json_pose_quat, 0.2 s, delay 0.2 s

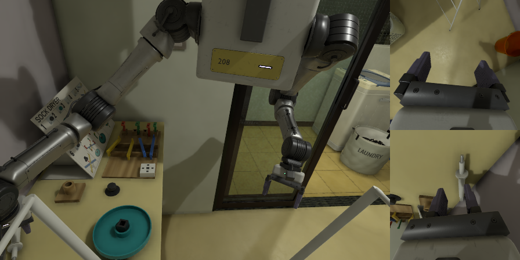R 518 -513 90, -16 -20 -97, 75 -67 1, 37. L 195 198 69, 48 -12 -87, -42 -90 -11, 94. Base. Camera 777 -31 645, -84 -13 -53, -20 98 8
{"right": {"position": [0.518, -0.513, 0.090], "rotation": [0.057, 0.905, 0.405, -0.114], "gripper": 0.037}, "left": {"position": [0.195, 0.198, 0.069], "rotation": [0.002, 0.941, -0.221, 0.258], "gripper": 0.094}, "base": [0.000, 0.000, 0.000]}

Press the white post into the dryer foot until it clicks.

{"right": {"position": [0.510, -0.549, 0.070], "rotation": [0.056, 0.920, 0.360, -0.143]}, "left": {"position": [0.196, 0.198, 0.069]}}
